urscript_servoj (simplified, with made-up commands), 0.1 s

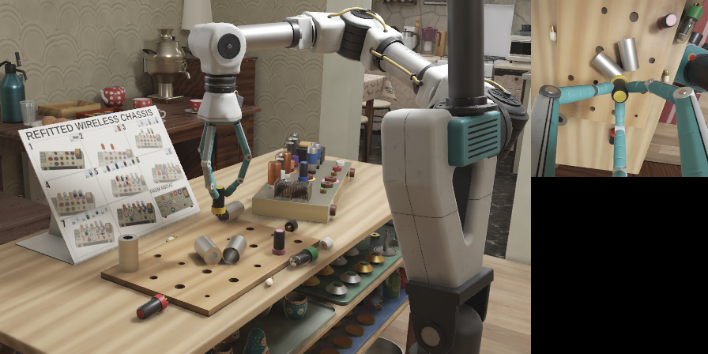R joints 120 17 -100 92 -70 86 83, 488 65 169, 1 0 -100, -99 17 -1, 17, tips 0 -15 198, 13 8 198, -13 8 198. Torso joints 248. Base. Camera -380 898 548, 64 -72 -28, -74 -67 3
servoj([2.0910, 0.2946, -1.7538, 1.6127, -1.2133, 1.4963, 1.4414])
rq_move(230)
set_thumb([0.000, -0.015, 0.198])
set_index([0.013, 0.008, 0.198])
set_middle([-0.013, 0.008, 0.198])
set_torso([0.248])
set_base([0.000, 0.000, 0.0000])

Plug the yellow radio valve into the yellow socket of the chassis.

servoj([2.1084, 0.4577, -1.7657, 1.6308, -1.2183, 1.5466, 1.3027])
rq_move(218)
set_thumb([0.000, 0.010, 0.188])
set_index([-0.020, -0.013, 0.181])
set_middle([0.020, -0.011, 0.181])
set_torso([0.250])
set_base([0.000, 0.000, 0.0003])
